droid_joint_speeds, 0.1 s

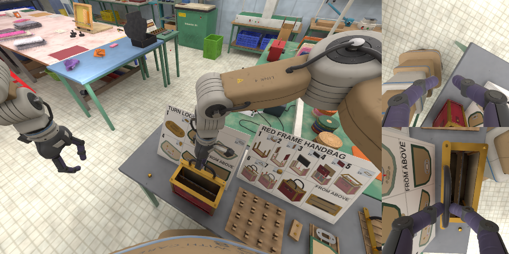R joints 100 -4 -111 89 -68 10 33, 356 -42 246, 1 0 -100, -87 50 -1, 5, tips 0 -9 145, 0 12 146. L joints 119 56 -123 120 -75 10 -30, 328 367 299, -1 0 -100, 100 0 -1, 20, tips 0 18 146, 0 -18 147. Torso joints 664. Base. Head 0 48. Camera 95 3 732, 67 0 -74, 0 -100 0

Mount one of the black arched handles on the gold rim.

[0.00, 0.01, 0.00, 0.01, 0.00, -0.01, 0.00, 1.00, 0.000, 0.000, 0.000, 0.000, 0.000, 0.000, 0.00, -0.01, 0.00, 0.01, 0.00, 0.00, 0.02, 0.84, 0.000, 0.000, 0.000, 0.000, 0.000, 0.000, 0.000, 0.000, 0.000, 0.00, 0.00, 0.00]
